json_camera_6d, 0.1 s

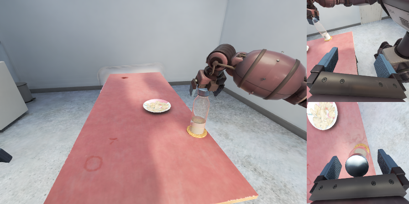R 220 -46 577, -3 59 81, 100 -1 4, 94. L -251 123 174, 96 20 17, -3 73 -69, 94. Camera 438, 0 -89 -45
{"right": {"position": [0.220, -0.046, 0.577], "rotation": [-0.033, -0.807, 0.589, 0.999, -0.010, 0.043], "gripper": 0.094}, "left": {"position": [-0.251, 0.123, 0.174], "rotation": [0.262, -0.657, -0.707, -0.026, 0.727, -0.686], "gripper": 0.094}}

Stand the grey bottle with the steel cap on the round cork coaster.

{"right": {"position": [0.220, -0.047, 0.575], "rotation": [-0.033, -0.808, 0.589, 0.999, -0.009, 0.044], "gripper": 0.094}, "left": {"position": [-0.251, 0.123, 0.174], "rotation": [0.262, -0.657, -0.707, -0.026, 0.728, -0.686], "gripper": 0.094}}
